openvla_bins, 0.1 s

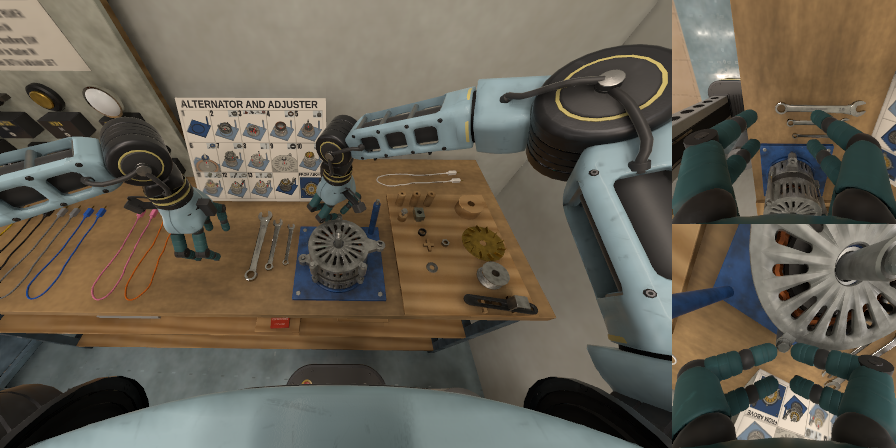R -4 -30 597, -5 52 85, -81 48 -34, 11, tips 19 -13 109, 19 14 109, -19 13 109, -19 -13 109. L -258 33 483, 0 58 82, 1 -82 58, 55, tips 19 35 132, 19 -36 131, -19 -35 131, -19 35 131. Base. Head 0 54. Camera 577, 0 -58 -81

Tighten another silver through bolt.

127 128 128 129 128 128 25 128 128 128 128 128 128 128 128 128 128 128 128 128 128 128 128 128 128 125 128 128 128 128 128 128 128 128 128 128 128 128 128 128 128 128 128
